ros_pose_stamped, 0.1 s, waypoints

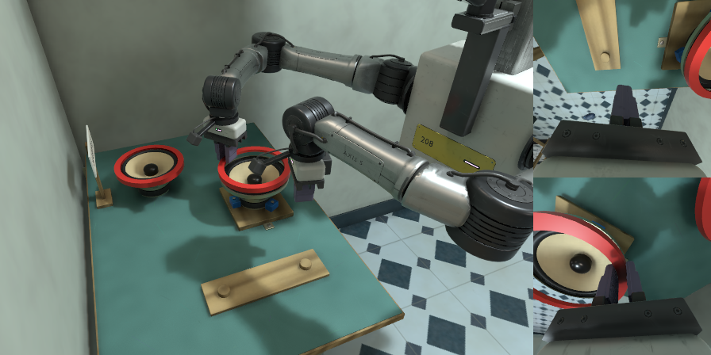R 509 -354 134, 0 0 -100, 45 -89 0, 16. L 485 -76 176, 0 0 -100, -46 -89 0, 0. Camera 907 387 688, -46 -65 -60, -82 57 0
right_pose: {position: {x: 0.5094, y: -0.3545, z: 0.1341}, orientation: {x: 0.973, y: 0.230, z: 0.000, w: 0.002}}
right_gripper: {position: 0.0161}
left_pose: {position: {x: 0.4855, y: -0.0764, z: 0.1762}, orientation: {x: -0.972, y: 0.236, z: 0.002, w: 0.002}}
left_gripper: {position: 0.0000}

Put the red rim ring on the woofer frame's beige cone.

right_pose: {position: {x: 0.5096, y: -0.3547, z: 0.1299}, orientation: {x: 0.973, y: 0.231, z: 0.001, w: 0.001}}
right_gripper: {position: 0.0000}
left_pose: {position: {x: 0.4668, y: -0.1509, z: 0.1679}, orientation: {x: -0.955, y: 0.298, z: -0.001, w: 0.001}}
